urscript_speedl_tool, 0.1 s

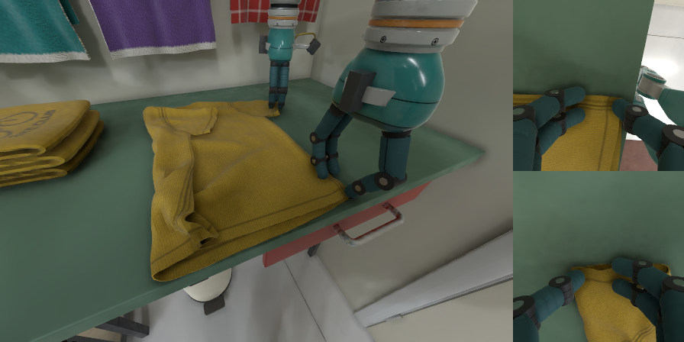R 50 166 465, -2 100 3, -3 3 -100, 26, tips 0 -22 146, 12 21 146, -12 21 146. L 116 166 172, 0 100 0, 42 0 -91, 26, tips 0 22 146, 12 -21 147, -12 -21 146. Base. Head -15 42. Camera 1044, 0 67 74, 100 0 0

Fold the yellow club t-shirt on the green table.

speedl(in_tool([-0.001, 0.002, 0.004, 0.00, 0.00, 0.00]), a=5) # right
rq_move(205) # right
set_thumb([0.000, 0.026, 0.000]) # right
set_index([0.000, -0.023, -0.001]) # right
set_middle([0.000, -0.019, -0.002]) # right
speedl(in_tool([0.002, -0.005, -0.001, 0.00, 0.00, 0.00]), a=5) # left
rq_move(205) # left
set_thumb([0.000, -0.019, 0.005]) # left
set_index([0.000, 0.021, 0.000]) # left
set_middle([0.000, 0.016, 0.002]) # left
set_base([0.000, 0.000, 0.00])
set_head([0.00, 0.00])
